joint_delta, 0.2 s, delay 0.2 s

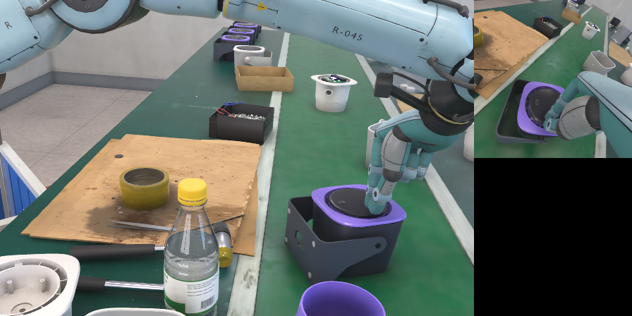R joints -44 31 21 52 31 90 -96, 686 560 124, -6 -19 -98, -77 63 -8, 14, tips 17 48 148, 21 60 149, 5 101 147, -12 51 66, -26 50 60. Camera 1038 7 448, -71 58 -40, 62 79 5

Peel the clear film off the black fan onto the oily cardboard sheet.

R494499508508479483506486t507527489i504473487m499502504r500500500l500500499
